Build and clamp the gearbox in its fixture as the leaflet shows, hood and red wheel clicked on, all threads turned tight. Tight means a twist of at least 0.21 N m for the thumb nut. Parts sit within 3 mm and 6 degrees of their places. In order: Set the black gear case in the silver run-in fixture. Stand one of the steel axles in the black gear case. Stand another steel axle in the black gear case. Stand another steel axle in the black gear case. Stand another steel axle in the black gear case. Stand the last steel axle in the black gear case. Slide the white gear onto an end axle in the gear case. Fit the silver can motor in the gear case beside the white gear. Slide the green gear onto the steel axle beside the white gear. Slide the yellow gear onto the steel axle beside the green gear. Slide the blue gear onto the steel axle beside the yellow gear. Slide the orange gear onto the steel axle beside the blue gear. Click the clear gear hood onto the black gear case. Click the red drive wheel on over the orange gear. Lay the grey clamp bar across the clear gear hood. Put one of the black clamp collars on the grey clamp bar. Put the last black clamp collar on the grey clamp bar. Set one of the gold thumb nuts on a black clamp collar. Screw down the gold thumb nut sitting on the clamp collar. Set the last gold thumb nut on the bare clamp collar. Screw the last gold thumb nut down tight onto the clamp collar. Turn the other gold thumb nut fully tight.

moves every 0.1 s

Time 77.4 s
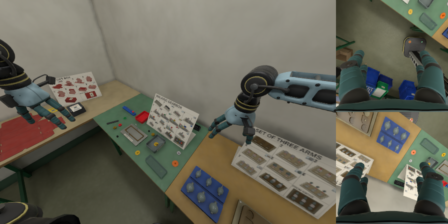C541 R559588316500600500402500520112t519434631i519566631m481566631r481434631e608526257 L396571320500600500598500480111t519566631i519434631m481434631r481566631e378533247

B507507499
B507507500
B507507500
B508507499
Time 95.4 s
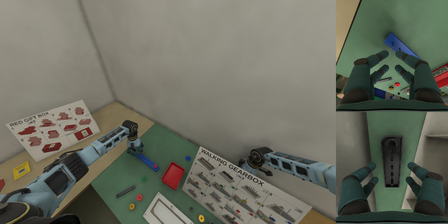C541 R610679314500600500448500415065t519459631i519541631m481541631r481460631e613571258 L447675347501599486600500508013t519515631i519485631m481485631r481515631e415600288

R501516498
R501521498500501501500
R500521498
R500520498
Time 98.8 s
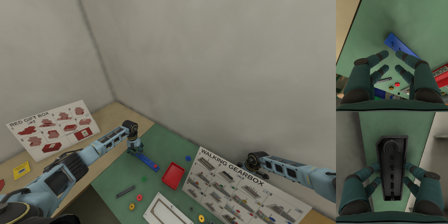C541 R610686313500600500447500415049t519468630i519532631m481533631r481468631e610577259 L447675347501599486600500508013t519515631i519485631m481485631r481515631e415600288

R499450499
R499439499
R499432499
R499429498e517465480
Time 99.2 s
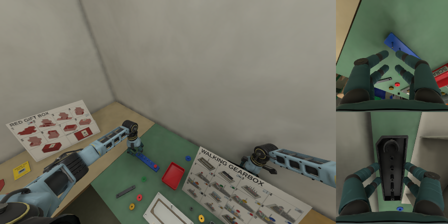C541 R610669314500600501447501415049t519468630i519532631m481533631r481468631e617566254 L447675347501599486600500508013t519515631i519485631m481485631r481515631e415600288

R498431498e514468479
R495433498e511473481
R490435497e508476482
R483436496e506478485 Le503502499
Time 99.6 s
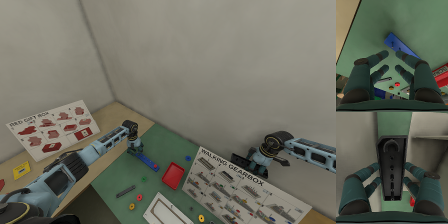C541 R609647313500600501447501415049t519468630i519532631m481533631r481468631e621556246 L447675348501599486600500508013t519515631i519485631m481485631r481515631e415600288

R476437494e504480488
R468438493e502481491
R461440491499499501500
R454443489499498501500
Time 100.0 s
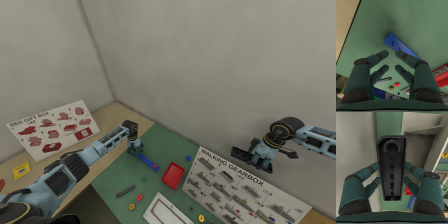C541 R600627312500600501447501415049t519468630i519532631m481533631r481468631e623549241 L447675348501599486600500508013t519515631i519485631m481485631r481515631e415601288

R449447485499493500500
R447452479499486500500
R449461470499475500500
R452471463499465500500
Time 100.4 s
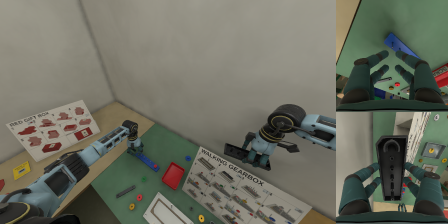C541 R584611306500600501459501409049t519468630i519532631m481533631r481468631e623545240 L447675347501599486600500508013t519515631i519485631m481485631r481515631e415601288

R457485459499458500500e500495496
R461498459499454500500e500496497
R462509463499453501500
R460518466498452501500
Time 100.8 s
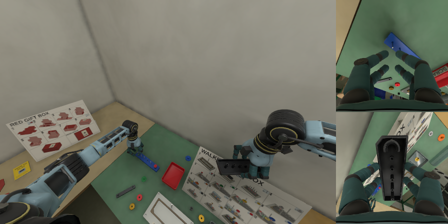C541 R570608294501600501506501400049t519468630i519532631m481533631r481468631e623544239 L447675348501599486600500508013t519515631i519485631m481485631r481515631e415601288

R457525469498452501500
R454530472499452501500
R451533474500452501500
R449536476500451501500e477504547
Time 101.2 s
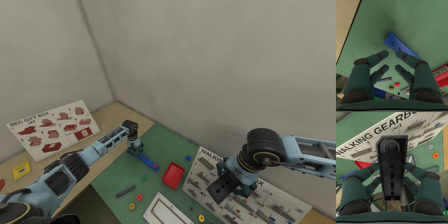C541 R556617285501600500556500417049t519468630i519532631m481533631r481468631e620544248 L447675348501599486600500508013t519515631i519485631m481485631r481515631e415601288

R448539478500451501500e470506553
R447541480500452501500e463510556
R448542482500452501500e456516555
R448542482500452501500e451521552
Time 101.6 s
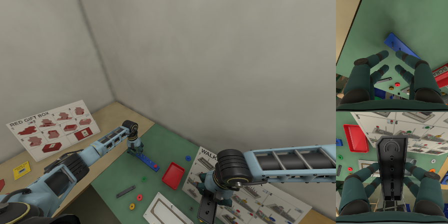C541 R542629280501600500588499452049t519468630i519532631m481533631r481468631e609547266 L447675348501599486600500508013t519515631i519485631m481485631r481515631e415601288

R448542483500452501500e447525547
R448542484500452502500e443527542
R448542485500452502500e441526535
R448542487500452502500
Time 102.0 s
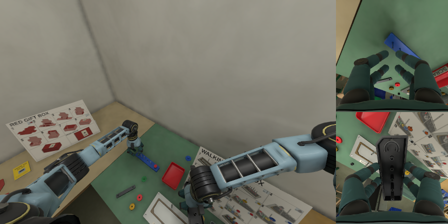C541 R523644275501600500599499511049t519468630i519532631m481533631r481468631e591555281 L447675348501599486600500508013t519515631i519485631m481485631r481515631e415601288

R447542488500451501500
R448542489500452501500
R449541490500454501500
R453539491500458502500
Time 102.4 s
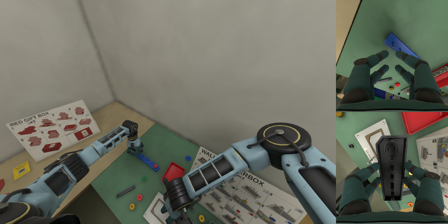C541 R507658272501600499580499560049t519468630i519532631m481533631r481468631e570564287 L447675347501599486600500508013t519515631i519485631m481485631r481515631e416601288

R464533493501468502500
R476526495501478502500
R488516497
R495508498
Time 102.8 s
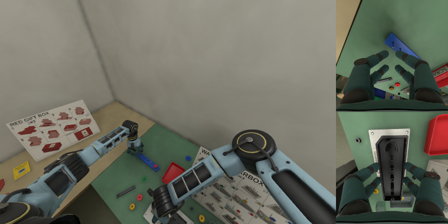C541 R497667270500600500559500581049t519468630i519532631m481533631r481468631e559570287 L447675348501599486600500508013t519515631i519485631m481485631r481515631e416601288

hold
hold
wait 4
R502500499
hold
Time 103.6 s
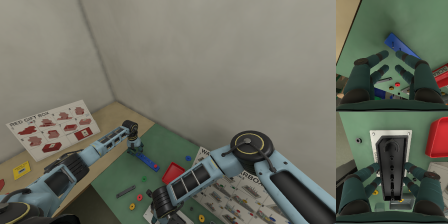C541 R497668270500600500558500581049t519468630i519532631m481533631r481468631e558571287 L447675348501599486600500508013t519515631i519485631m481485631r481515631e416601288

hold
hold
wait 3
R501505500500500499500
R501511500500501499500e500513497
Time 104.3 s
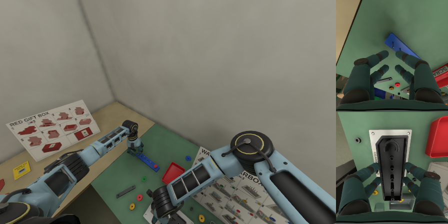C541 R497669270500600500558500581049t519468630i519532631m481533631r481468631e558571287 L447675348501599486600500508013t519515631i519485631m481485631r481515631e416601288

R501520500e502523494
R501528500e501527492
R501533499e501532489
R501535499e502533487
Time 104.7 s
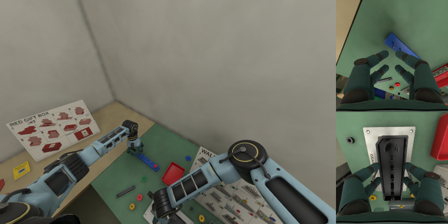C541 R497678271501600500559500581049t519468630i519532631m481533631r481468631e558579285 L447675348501599486600500508013t519515631i519485631m481485631r481515631e415601288

R500530499e503531487
R500524500e503525488
R500514500e502516492
hold
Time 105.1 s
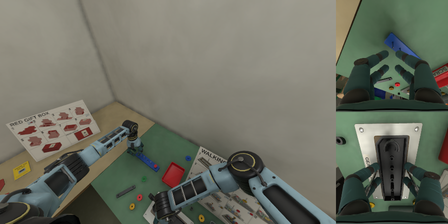C541 R497686271501600500559500581049t519468630i519532631m481533631r481468631e559587281 L447675348501599486600500508013t519515631i519485631m481485631r481515631e416601288

hold
hold
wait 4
R499501500
R499503500
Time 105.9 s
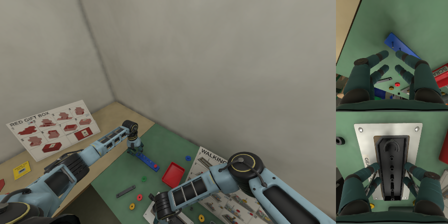C541 R497686271501600500559500581049t519468630i519532631m481533631r481468631e559588281 L447675348501599486600500508013t519515631i519485631m481485631r481515631e415601288

R499505500500501499500
R499505500
R499505500
R499505500
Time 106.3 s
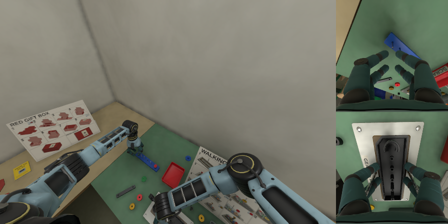C541 R497687271501600500559499581049t519468630i519532631m481533631r481468631e559589280 L447675348501599486600500508013t519515631i519485631m481485631r481515631e415601288

R499505500
hold
R499500500500500500500
hold
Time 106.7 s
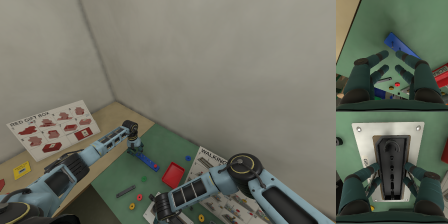C541 R497688271500600501559499581049t519468630i519533631m481533631r481468631e559589280 L447675348501599486600500508013t519515631i519485631m481485631r481515631e415601288

hold
hold
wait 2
R499496501t500519496i500467489m500467489r500532490
R499493501
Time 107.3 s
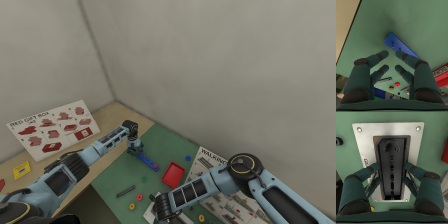C541 R497687271500600501559499581049t519468630i519533631m481533631r481468631e559589280 L447675348501599486600500508013t519515631i519485631m481485631r481515631e415601288

R499493501
hold
R499496500
hold
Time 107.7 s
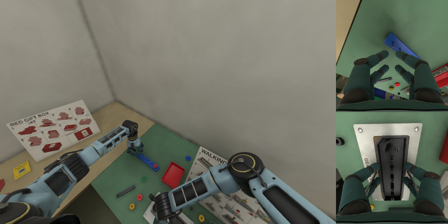C541 R497686271500600501559499581049t519468630i519532631m481533631r481468631e559588281 L447675348501599486600500508013t519515631i519485631m481485631r481515631e415601288

hold
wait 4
R499499500499500499500
R499501500499501498500
R499502500
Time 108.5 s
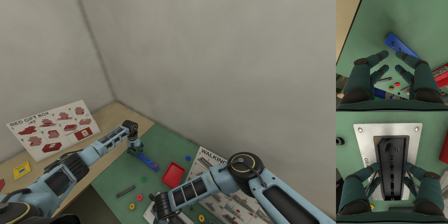C541 R497686271501600501559499581049t519468630i519532631m481533631r481468631e559588281 L447675348501599486600500508013t519515631i519485631m481485631r481515631e415601288

R499503500
R499504500
R499505500
R499505500
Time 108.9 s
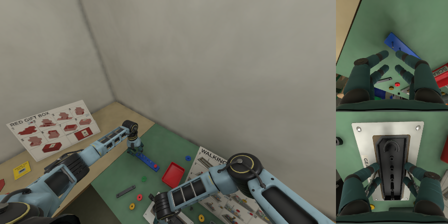C541 R497687271501600500559499580049t519468630i519532631m481533631r481468631e558589280 L447675348501599486600500508013t519515631i519485631m481485631r481515631e415601288

R500499500
hold
hold
hold
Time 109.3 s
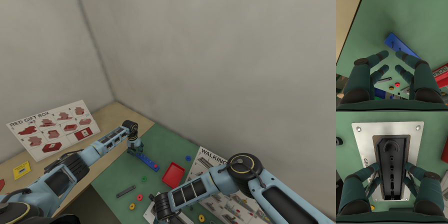C541 R497687270501600500559499580049t519468630i519532631m481533631r481468631e559589280 L447675348501599486600500508013t519515631i519485631m481485631r481515631e416601288

hold
hold
R499495501
R499492501
R499492501
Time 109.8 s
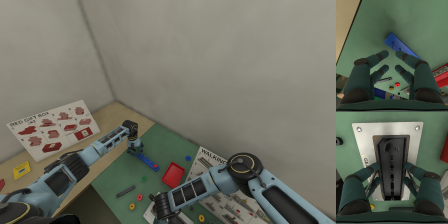C541 R497686271501600500559499580049t519468630i519532631m481533631r481468631e559589281 L447675348501599486600500508013t519515631i519485631m481485631r481515631e415601288

hold
hold
hold
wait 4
R499498500499500500500
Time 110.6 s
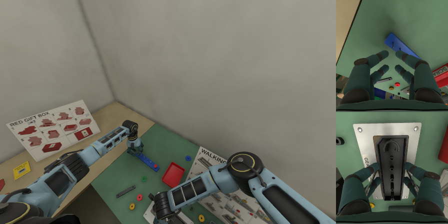C541 R497685271502600500559499581049t519468630i519532631m481533631r481468631e559588281 L447675348501599486600500508013t519515631i519485631m481485631r481515631e415601288

R499500499498500500500
R499502499
R499504499498501500500
R499505499498501500500
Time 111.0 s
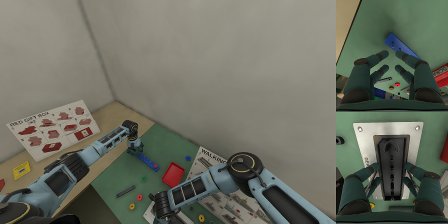C541 R497686270502600499559500581049t519468630i519532631m481533631r481468631e559588281 L447675348501599486600500508013t519515631i519485631m481485631r481515631e415601288

R499505499
R500505500499500500500
R500499500500500500500
hold
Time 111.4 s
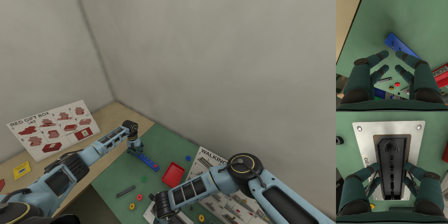C541 R497687271501600498559501581049t519468630i519532631m481533631r481468631e559589280 L447675348501599486600500508013t519515631i519485631m481485631r481515631e415601288

hold
hold
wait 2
R500495500499500499500t500520496i500467488m500466488
R500492501
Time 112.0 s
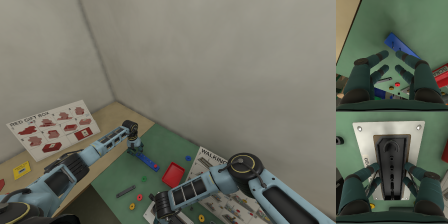C541 R497687270501600498559501581049t519468630i519532631m481533631r481468631e559589280 L447675348501599486600500508013t519515631i519485631m481485631r481515631e416601288

R500492501
hold
hold
hold
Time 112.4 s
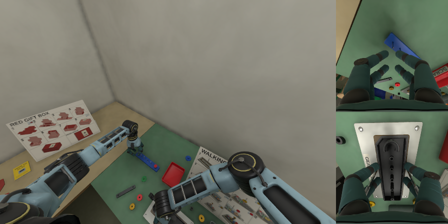C541 R497685271502600498559501581049t519467630i519532631m481532631r481468631e559588281 L447675348501599486600500508013t519515631i519485631m481485631r481515631e416601288

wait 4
R500499499
R501501498
R503502497500501501500
R504504496
R504504496501501501500
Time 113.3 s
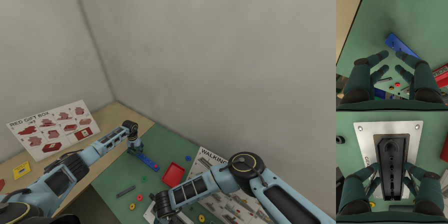C541 R498686270501600498559501580049t519467630i519532631m481532631r481468631e560588280 L447675348501599486600500508013t519515631i519485631m481485631r481515631e416601288

R503505497
R502505498
R501505499
R501504499
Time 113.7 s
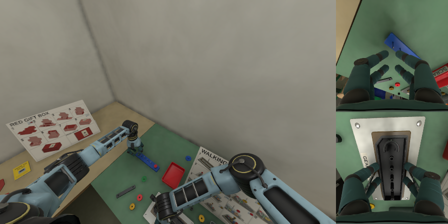C541 R499687270501600499560501580049t519467630i519532631m481532631r481468631e560589280 L447675348501599486600500508013t519515631i519485631m481485631r481515631e416601288

hold
R500499499
hold
hold
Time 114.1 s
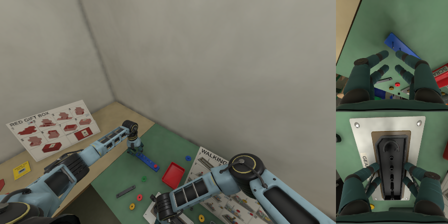C541 R499688270500600499560500580049t519467630i519532631m481532631r481468631e560589280 L447675348501599486600500508013t519515631i519485631m481485631r481515631e416601288

hold
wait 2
R501497499
R501496499
R501494499
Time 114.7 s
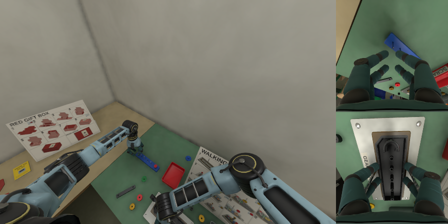C541 R499687270501600499560501580049t519467630i519532631m481532631r481468631e560589280 L447675348501599486600500508013t519515631i519485631m481485631r481515631e416601288

R502494498
hold
hold
hold
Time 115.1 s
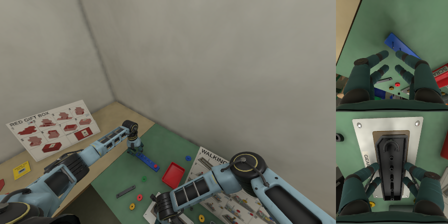C541 R499686269501600499560501580049t519467630i519532631m481532631r481468631e561588281 L447675348501599486600500508013t519515631i519485631m481485631r481515631e416601288

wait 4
R500500499
R500502499
R500504499501499500500
R500506499
R500506499
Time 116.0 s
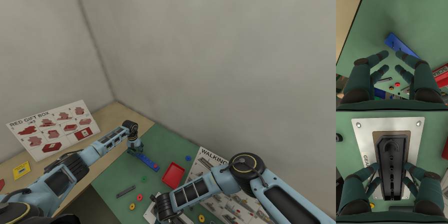C541 R499687269501600499559500581049t519467630i519532631m481532631r481468631e561589280 L447675348501599486600500508013t519515631i519485631m481485631r481515631e416601288

R501506499
R501504499500500501500
R501503499
hold
hold
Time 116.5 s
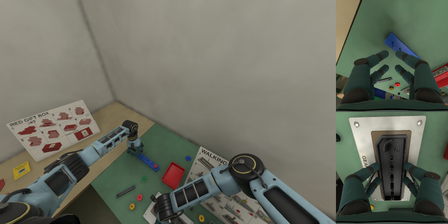C541 R499688270500600500559500581049t519467630i519532631m481532631r481468631e560589280 L447675348501599486600500508013t519515631i519485631m481485631r481515631e416601288

Ri500467489r500533489
hold
R501502499
hold
R501503499
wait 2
L501503499
R501502499 L502508500
R501501499 L502514500
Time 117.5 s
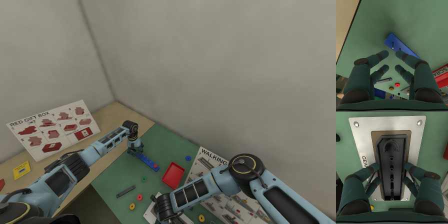C541 R499688270500600500559500581049t519467630i519532631m481532631r481468631e560590280 L447676348501599486600500508013t519515631i519485631m481485631r481515631e416601288

R501500499t500516497i500475493m500474493r500526493 L502517500
Rt500505500i500491499m500491499r500509499 L502516499
Rt500499500i500501500m500501500r500499500 L501513499
Rt500497500i500503500m500503500r500497500 L501508499
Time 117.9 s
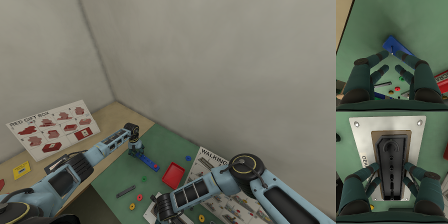C541 R499688269500600499559500581051t519466631i519533631m481533631r481466631e561589280 L448681348501599486600500508013t519515631i519485631m481485631r481515631e419602289

Rt500496500i500505500m500505500r500496500
Rt500493500i500508500m500508500r500493500
Rt500495500i500509500m500509500
Ri500506500m500506500r500496500
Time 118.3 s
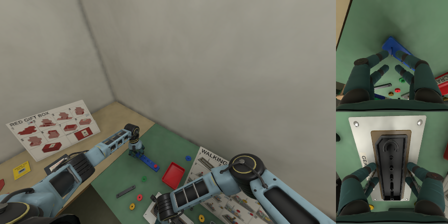C541 R499688269500600499559501581062t519460631i519538631m481539631r481461631e561589280 L448683348501599486600500508013t519515631i519485631m481485631r481515631e420602289

R501498499i500502500m500501500r500499500 L500499498
R501492499i500499500
R501484499
R500474499
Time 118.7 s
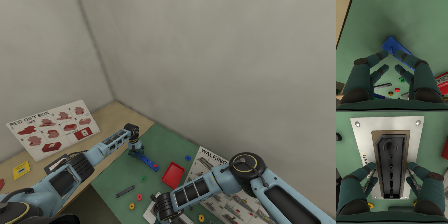C541 R499687269500600499559501581067t519459631i519542631m481542631r481459631e561588280 L448683348501599486600500508013t519515631i519485631m481485631r481515631e420602289

R500465499
R501453500
R503444499500501499500t500507500i500493500m500494500r500506500
R509441495499505499500t500513500i500487500m500488500r500512500
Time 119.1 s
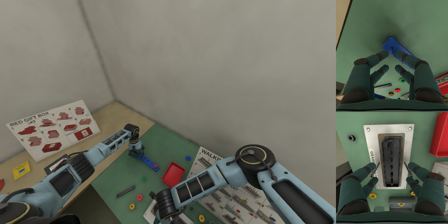C541 R499675270500600500559501581066t519459631i519541631m481541631r481459631e565581284 L448683348501599486600500508013t519515631i519485631m481485631r481515631e420602289

R519446490499510498500t500512500i500488500m500488500r500512500
R534462482497519497500t500512500i500488500m500488500r500512500
R548480476496526496500t500512500i500488500m500488500r500512500
R557497471495532496500t500511500i500488500m500488500r500512500
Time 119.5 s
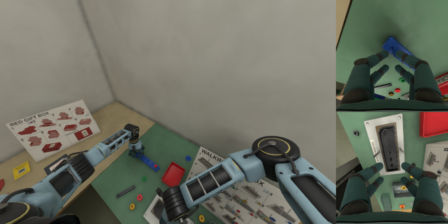C541 R508659265501600497572501569033t519476631i519525631m481526631r481474631e575574284 L448683348501599486600500508013t519515631i519485631m481485631r481515631e420602288

R561508469495534496500t500503499i500494499m500494499r500507498
R561515469495535496500t500513495i500479492m500479492r500522492
R561517469494536497500t500504499i500494498m500494498r500506498
R561518470494536497500t500511497i500484494m500483494r500516494e563506453
